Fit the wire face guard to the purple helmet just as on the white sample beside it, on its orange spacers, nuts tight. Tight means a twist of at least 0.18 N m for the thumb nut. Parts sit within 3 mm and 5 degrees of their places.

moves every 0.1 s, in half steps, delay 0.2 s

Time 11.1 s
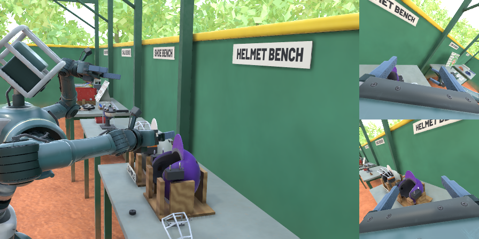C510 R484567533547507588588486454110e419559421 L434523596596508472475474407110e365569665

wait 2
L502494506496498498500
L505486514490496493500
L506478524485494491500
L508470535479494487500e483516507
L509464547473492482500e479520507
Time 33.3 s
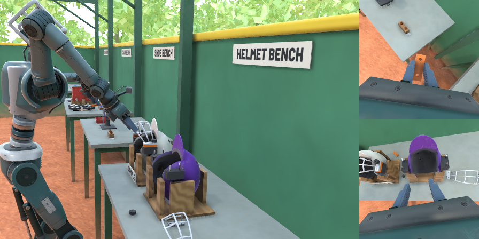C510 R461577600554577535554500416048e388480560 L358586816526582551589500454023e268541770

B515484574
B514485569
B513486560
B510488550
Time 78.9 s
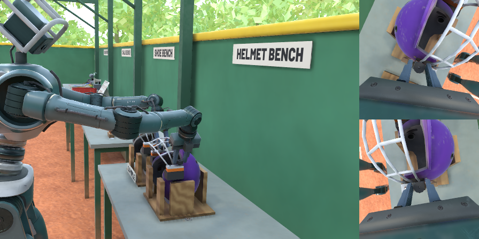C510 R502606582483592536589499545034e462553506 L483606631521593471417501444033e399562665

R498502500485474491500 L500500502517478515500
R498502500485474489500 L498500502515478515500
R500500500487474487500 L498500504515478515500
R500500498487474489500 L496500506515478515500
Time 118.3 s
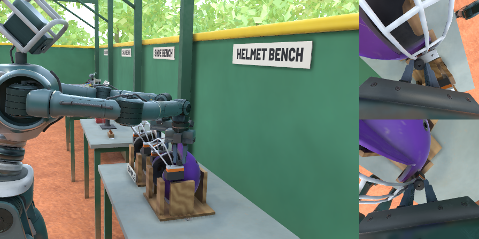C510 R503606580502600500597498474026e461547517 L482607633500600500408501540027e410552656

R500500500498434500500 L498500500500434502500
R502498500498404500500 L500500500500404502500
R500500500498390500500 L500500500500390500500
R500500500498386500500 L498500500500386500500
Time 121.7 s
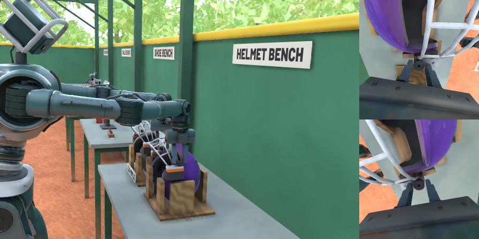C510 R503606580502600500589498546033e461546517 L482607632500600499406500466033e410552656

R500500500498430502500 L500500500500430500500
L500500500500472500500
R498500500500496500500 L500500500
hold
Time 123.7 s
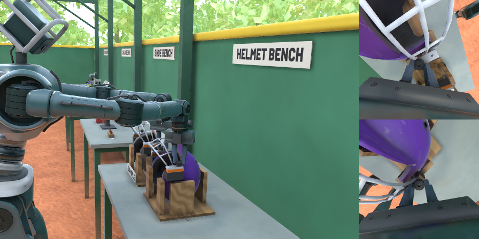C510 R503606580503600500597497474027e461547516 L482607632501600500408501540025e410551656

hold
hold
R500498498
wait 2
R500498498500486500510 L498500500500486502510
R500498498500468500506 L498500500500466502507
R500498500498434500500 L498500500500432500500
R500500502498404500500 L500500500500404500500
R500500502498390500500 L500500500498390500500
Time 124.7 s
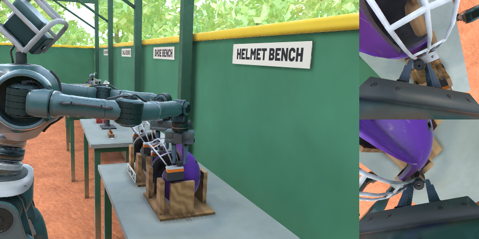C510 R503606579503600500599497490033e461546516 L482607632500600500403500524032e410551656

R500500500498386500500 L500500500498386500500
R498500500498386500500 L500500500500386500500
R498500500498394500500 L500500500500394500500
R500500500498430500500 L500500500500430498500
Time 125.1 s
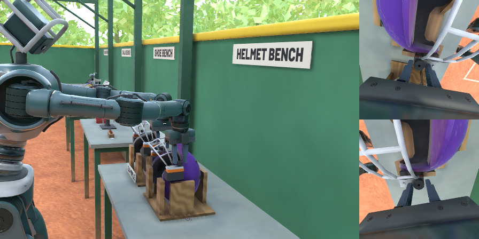C510 R503606579502600500577498563033e462546516 L482607632500600499415500448032e410552655

R500500500500472500500
R500500500 L500500500500496500500
hold
hold
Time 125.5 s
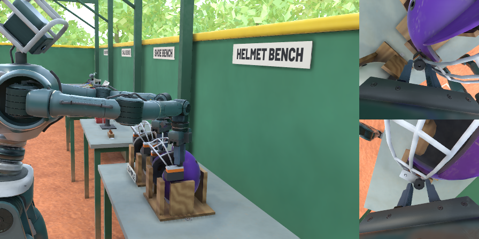C510 R503606579502600500545499589033e462546516 L482607632501600500442500418032e410553656

hold
hold
R500502502
hold
hold
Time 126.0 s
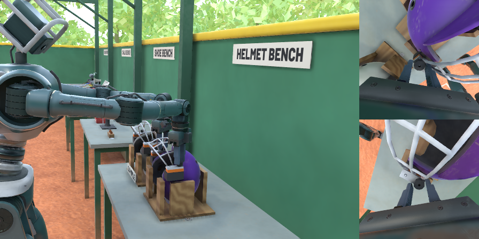C510 R503606579502600500546499589033e462546516 L482607632500600500442500418032e410553655

hold
R500502500500514498489 L500500500500514500489
R498502500502532498500 L500500500502532500500
R498502500502566500500 L500498500502566500500
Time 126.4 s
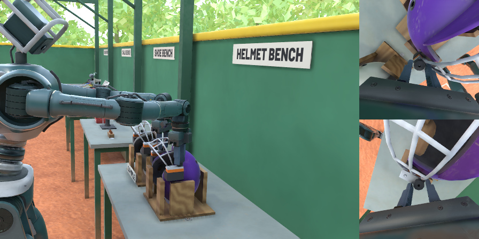C510 R503606580503600500549498587032e462546516 L482607632500600500440500420031e410553655

R500500500502596500500 L500498500502596500500
R500500500502610500500 L500498500502610500500
R500500500504614500495 L500498500500614500493
R500500500504614502500 L500498500500614502500
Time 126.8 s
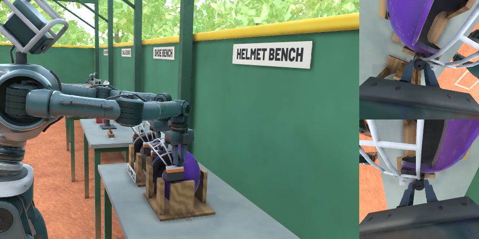C510 R503607580503600500590497544026e462547516 L482607632501600501405501469027e410552656

R500500500504606502500 L500498500502606500500
R500500500502570500500 L500498500502568500504
L500498500500526500500
hold
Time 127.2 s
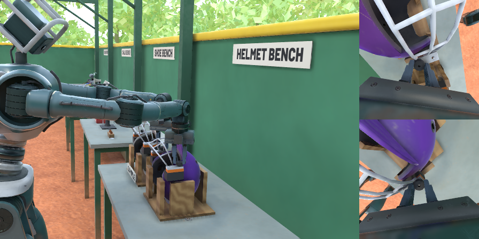C510 R503607580503600501597497476026e462547515 L482607632501600501407500537027e410550656

hold
L500498500500500500500
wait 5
L498496500
hold
hold
hold
R498498500500488500510 L500498500500488500510
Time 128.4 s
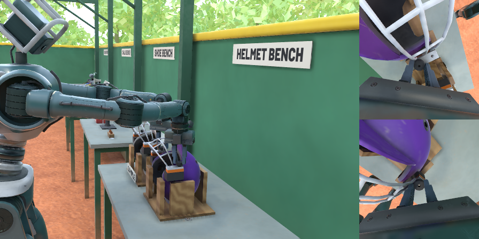C510 R503607580503600501597497474026e462547515 L482607632501600501408500539027e410550656

R498498500498468500508 L500498500500468500506
R500498500498434498500 L498498500498434500500e500512498
R500500500498404498500 L498500500498404500500
R500502500496390500500 L500502500500390500500
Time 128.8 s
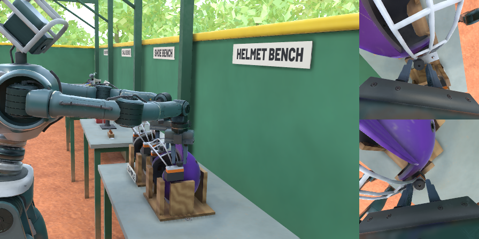C510 R503606580503600501600497498034e462547515 L482606632501600500401501516033e410551656

R500500500496386500500 L500502500500386498500
R500500500498384500500 L500502500498384498500
R500500500498394498500 L500500500498394498500
R500500500498432498500 L500500500500432500500
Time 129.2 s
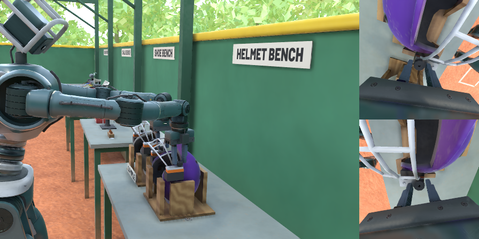C510 R503607580503600501570497571034e462546516 L482607632501600500421501439033e410553655

R500500498498474500500 L500500500500474500500
L500500500
hold
R500500500500502500485 L500500500500502500486
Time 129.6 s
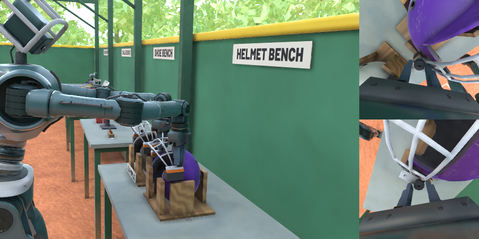C510 R503607579503600500545498589034e462546516 L482607632501600500443501418033e410553655

R502502500502514500500 L500500500502514500500
R502502500502532500500 L500500500502532500500
R502502498502566500500 L500500498502566500500
R500502500502596500500 L500500500502596502500
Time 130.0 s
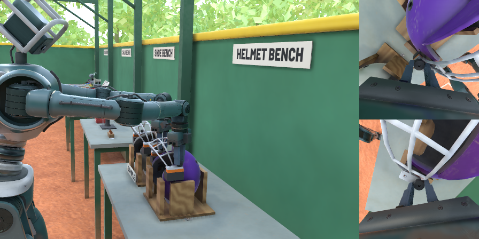C510 R503607579503600501555498584027e462546515 L482607632501600501434501425027e410553655

R500502500502610500500 L500500500502610502500
R500500500504614500500 L500500500502614502490
R500500500504614500500 L500500500502614502500
R500500500504606500500 L500500500502606502500
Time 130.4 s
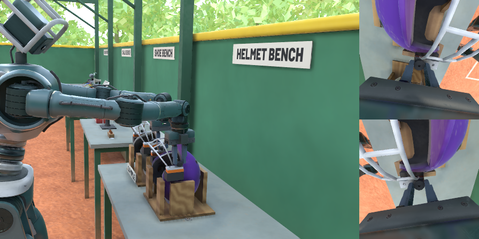C510 R503607579503600501597497525027e462547515 L482607632501600501401501489027e410552656

R500500500502570500500 L500500500500570500500
hold
hold
L498500500500500500500
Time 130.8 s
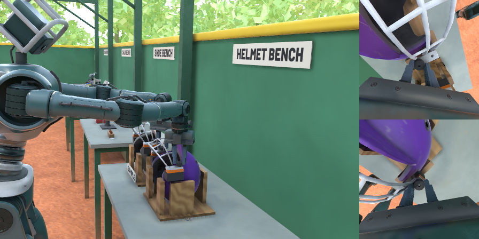C510 R503607579503600501597497474027e462547515 L482607632501600501408500539027e410551656

R500500500498498500510 L498500500500498500510
R500500500498486500506 L498500500500486500506
R500500500500468500500 L500500500500468500500
R500500500498436498500 L500498500500436498500
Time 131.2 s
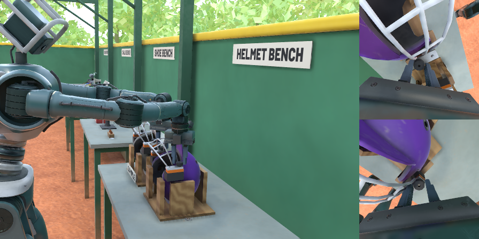C510 R503607579503600500597497478035e461547516 L482607632501600501407500536037e410551656

R500500498498406498500 L500500500498404498500
R500498500498390500500 L500500500498390498500
R500500500498386500500 L500500500498386498500
R500500500496386498500 L500500498498386498500
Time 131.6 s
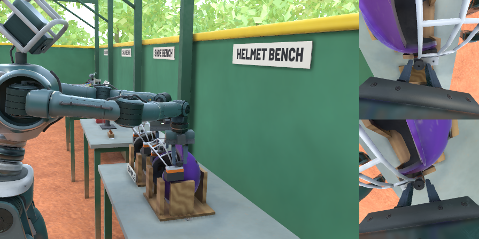C510 R503607579503600501593497537033e462547515 L482607632501600501403501476033e410552656

R500500500496392498500 L500500500498392498500
R500500500498430500500 L500500500500430498500
hold
R500500500500496500500 L500500500500496500500
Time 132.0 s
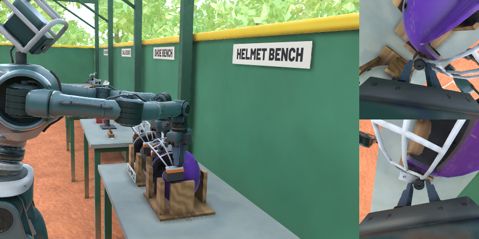C510 R503607579503600501547498588033e462546515 L482607632501600501441502419033e410553656

R500500500
R500500500500502500485 L500500500500502500486
R500502500502514500500 L500500500500514500500
R500502498502532500500 L500500498500532500500
R500502500502564500500 L500500498500566502500
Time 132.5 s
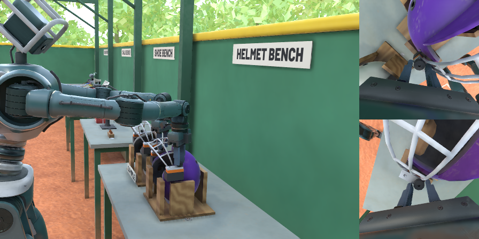C510 R503607579503600501547498588028e462546515 L482607632501600501442502419027e410553656

R502502500502596502500 L500500498502596502500
R502502500504610502500 L500500498502610502491
R500502500504614502500 L500500498500614502500
R500502500504614500500 L500500498500614502500
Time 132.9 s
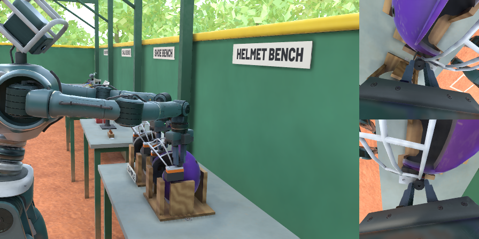C510 R503607579503600501585497553027e462547515 L482607632501600502409502460025e410551656

R500502500502608500500 L500500498500606502500
R502500500502568500500 L500500498502568502500
R500500500502526500500 L500500500500528502500
hold
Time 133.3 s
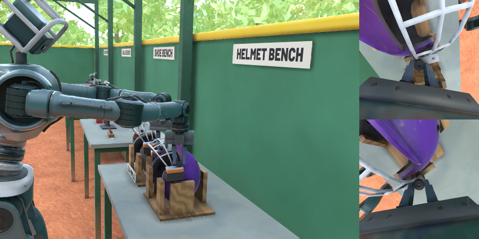C510 R503607579503600501598497479027e462547515 L482607632501600501406501534025e410550656

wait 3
L498502500500500500500
hold
hold
R500500500498488500510 L498502500500486500510
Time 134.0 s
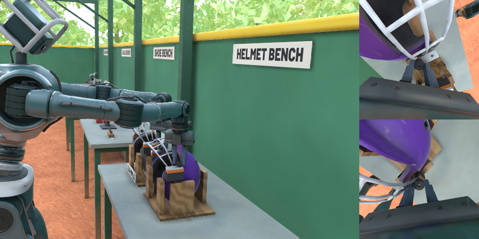C510 R503607579503600502597498474027e462548515 L482607632501600501408500540025e410550656

R500500500498468498506 L498502500500468500508
R500500500498434498500 L498502500498434500500e500512498
R500500500498404498500 L500500500498404498500
R502500500498390498500 L502500500500390498500
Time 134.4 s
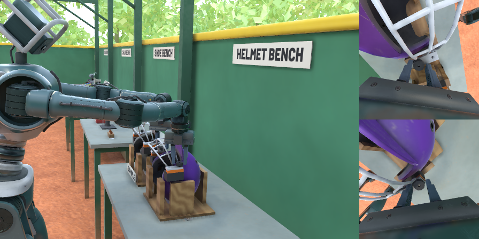C510 R503607579503600501600497498033e462547515 L482607632500600501401500516033e410551656

R500500500496386498500 L502500500500386498500
R500500498496386498500 L500500500498384498500
R500500500496394500500 L500500500498394498500
R500500500498430500500 L500500500500432498500
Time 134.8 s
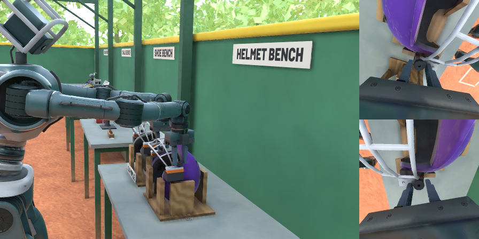C510 R503607579504600501570496571033e462547515 L482607632501600501420501440033e410553655

L500500498500472498500
hold
L500500500500500500500
R500500500500502500484 L500500502500504500485
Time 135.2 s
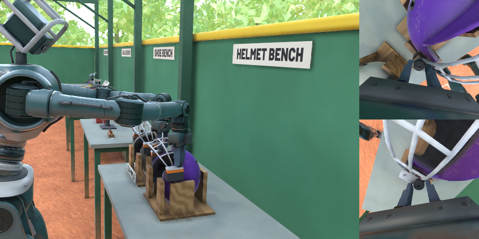C510 R503607579503600501545497589033e462547515 L482607632501600501443502418033e410553655

R500500500500514500500 L500500500502514500500
R500502500500528500500 L500498500502528500500
R500502500502546500500 L500498498502548500500
R500502500502560502500 L500498498502562500500
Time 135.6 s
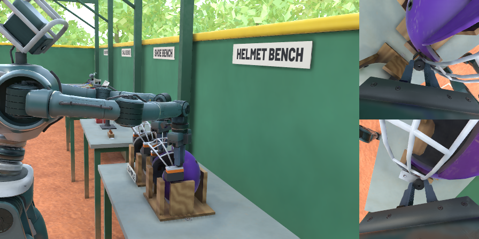C510 R503607579503600501554497584026e462547515 L482607632501600502435502424027e410553655

R500500500502568502500 L500498498502566502500
R500500500502568500500 L500500500502568502500
R500500500502568500500 L500500500500568502500
R500500500502568500500 L500500500500568502500
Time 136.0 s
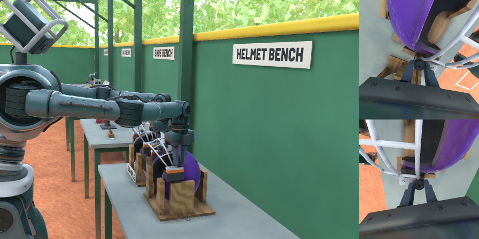C510 R503607579503600501586497551025e462547515 L482607632501600502408502461027e410552656

R500500502502568500500 L500500500502568502500
R500500502502570500500 L500498500502568502500
R500500502502570500500 L500498500502568502500
R500500500502564500500 L500498500500564502500
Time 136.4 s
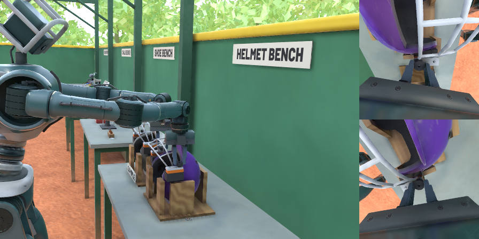C510 R503607579503600501600497504025e462547515 L482607632501600502400501510027e410551656

R500500500502540500500 L500498500500542502500
R500500500500516498500 L500498500500516500500
hold
hold
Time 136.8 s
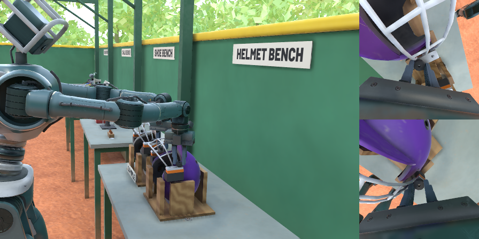C510 R503607579503600501596498474025e462548515 L482607632501600502408500539027e410550656

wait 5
R500500500500486500510 L500496500500486500510
R500500500500466498508 L500496500500468498506
R500500500498434498500 L500498500498434498500
R500500500496404498500 L498502500498404498500
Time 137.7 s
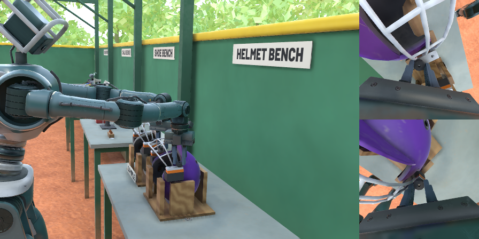C510 R503607579503600502598498480032e462548514 L482607632501600502406500533034e410550656

R500500500496390498500 L500502500498390498500
R500498500498386498500 L500500498498388496500
R500498500498386498500 L500500500498386496500e498516498
R500500500496394498500 L500500500498392498500
